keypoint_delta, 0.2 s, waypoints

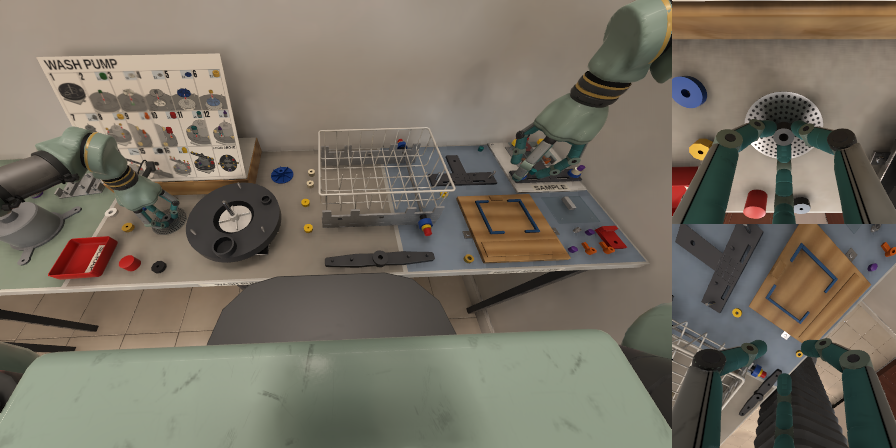R 412 347 361, 2 100 -3, 16 -3 -99, 45, tips 0 -30 146, 26 16 146, -26 16 146. L -493 540 362, 0 100 -1, 84 1 54, 20, tips 0 18 148, 16 -9 148, -15 -9 148. Base. Camera 558, 0 85 53, 100 0 0

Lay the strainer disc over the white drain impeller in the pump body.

R500500500500500496499500505t500500500i500500500m500500500 L500479500485501491514501510t500489494i487508492m514508491 B500500500
